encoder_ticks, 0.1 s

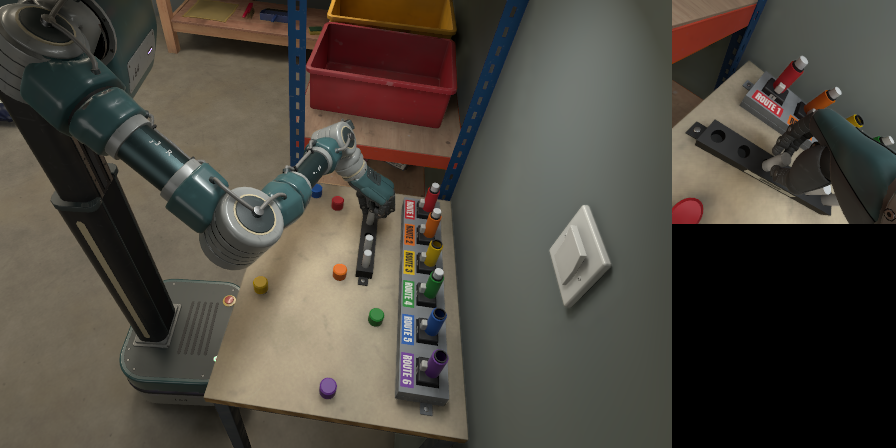R joints 56 25 -85 92 22 -74 83, 564 2 69, 0 0 -100, 99 -11 0, 12, tips 15 32 125, 24 57 126, 6 60 125, -10 41 66, -22 39 60. Torso joints 815. Base. Camera 442 -678 786, 4 66 -75, 100 2 7
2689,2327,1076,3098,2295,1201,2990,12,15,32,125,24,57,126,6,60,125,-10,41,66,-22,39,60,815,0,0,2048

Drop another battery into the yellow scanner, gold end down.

2711,2340,1096,3130,2323,1171,2972,0,16,46,121,23,54,124,6,56,123,-10,41,63,-21,39,57,815,0,0,2048
